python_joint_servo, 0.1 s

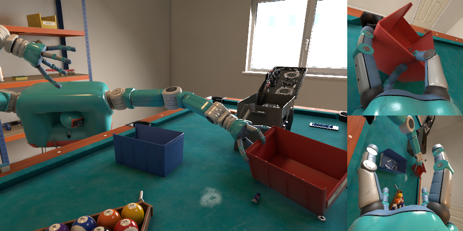R joints 112 24 -31 66 -65 77 -136, 448 117 375, -19 87 -45, 88 36 31, 126, tips 0 -73 123, 72 0 123, 0 72 123, -72 0 123. L joints 83 80 -80 43 -116 21 16, 687 768 128, 79 52 -33, 49 -21 84, 2, tips 0 11 111, 78 0 120, 0 -4 102, -85 0 117. Torso joints 212. Camera 1338 349 433, -95 17 -27, 17 99 0
right.servo_j([1.951, 0.416, -0.549, 1.144, -1.131, 1.351, -2.367])
right.gripper.move(0.126)
right.move_thumb(0.000, -0.073, 0.123)
right.move_index(0.072, 0.000, 0.123)
right.move_middle(0.000, 0.072, 0.123)
right.move_ring(-0.072, 0.000, 0.123)
left.servo_j([1.442, 1.404, -1.388, 0.758, -2.018, 0.363, 0.286])
left.gripper.move(0.002)
left.move_thumb(0.000, 0.011, 0.111)
left.move_index(0.078, 0.000, 0.120)
left.move_middle(0.000, -0.004, 0.102)
left.move_ring(-0.085, 0.000, 0.117)
torso.move(0.212)

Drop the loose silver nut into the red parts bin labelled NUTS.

right.servo_j([1.949, 0.418, -0.548, 1.146, -1.131, 1.351, -2.367])
left.servo_j([1.455, 1.385, -1.388, 0.755, -2.098, 0.391, 0.351])
left.gripper.move(0.000)
left.move_thumb(0.000, 0.005, 0.106)
left.move_index(0.075, 0.000, 0.122)
left.move_middle(0.000, -0.003, 0.105)
left.move_ring(-0.079, 0.000, 0.120)
